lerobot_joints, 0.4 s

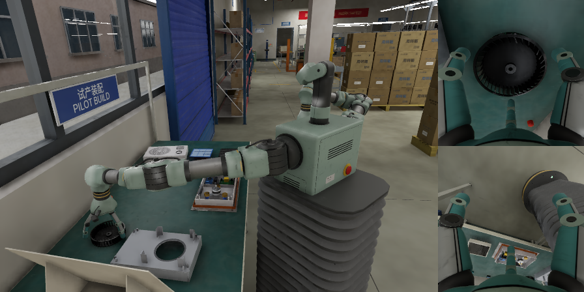R joints 101 75 -80 133 -120 128 65, 325 -342 1044, 1 0 -100, -63 78 0, 142, tips 0 -82 147, 71 41 146, -71 41 146. L joints 81 62 -95 39 -109 89 37, 491 666 856, 4 3 -100, 7 100 4, 142, tips 0 80 146, 70 -41 146, -70 -40 146. Torso joints 358. Base. Camera -508 827 1545, 75 -55 -36, -60 -80 -3
{"right_j1.pos": 101.0, "right_j2.pos": 75.1, "right_j3.pos": -80.0, "right_j4.pos": 132.9, "right_j5.pos": -119.9, "right_j6.pos": 128.5, "right_j7.pos": 64.8, "right_grip.pos": 100, "right_thumb_x.pos": 0.0, "right_thumb_y.pos": -81.9, "right_thumb_z.pos": 146.7, "right_index_x.pos": 71.0, "right_index_y.pos": 41.0, "right_index_z.pos": 146.3, "right_middle_x.pos": -71.3, "right_middle_y.pos": 41.2, "right_middle_z.pos": 146.3, "left_j1.pos": 80.7, "left_j2.pos": 61.6, "left_j3.pos": -95.2, "left_j4.pos": 39.2, "left_j5.pos": -109.3, "left_j6.pos": 89.1, "left_j7.pos": 36.7, "left_grip.pos": 100, "left_thumb_x.pos": 0.0, "left_thumb_y.pos": 80.4, "left_thumb_z.pos": 146.1, "left_index_x.pos": 70.2, "left_index_y.pos": -40.7, "left_index_z.pos": 146.4, "left_middle_x.pos": -70.0, "left_middle_y.pos": -40.4, "left_middle_z.pos": 146.4, "t1.pos": 358.5, "forward.pos": 0.0, "left.pos": 0.0, "turn_left.pos": 0.0}

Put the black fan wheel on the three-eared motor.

{"right_j1.pos": 101.0, "right_j2.pos": 75.1, "right_j3.pos": -80.0, "right_j4.pos": 132.9, "right_j5.pos": -119.9, "right_j6.pos": 128.5, "right_j7.pos": 64.8, "right_grip.pos": 100, "right_thumb_x.pos": 0.0, "right_thumb_y.pos": -82.0, "right_thumb_z.pos": 146.3, "right_index_x.pos": 71.1, "right_index_y.pos": 41.2, "right_index_z.pos": 146.2, "right_middle_x.pos": -71.2, "right_middle_y.pos": 41.3, "right_middle_z.pos": 146.4, "left_j1.pos": 79.0, "left_j2.pos": 61.2, "left_j3.pos": -94.7, "left_j4.pos": 38.5, "left_j5.pos": -108.4, "left_j6.pos": 87.6, "left_j7.pos": 36.9, "left_grip.pos": 98, "left_thumb_x.pos": 0.0, "left_thumb_y.pos": 75.4, "left_thumb_z.pos": 146.1, "left_index_x.pos": 66.2, "left_index_y.pos": -37.7, "left_index_z.pos": 146.4, "left_middle_x.pos": -66.0, "left_middle_y.pos": -38.4, "left_middle_z.pos": 146.4, "t1.pos": 358.5, "forward.pos": 0.1, "left.pos": 0.0, "turn_left.pos": 0.0}
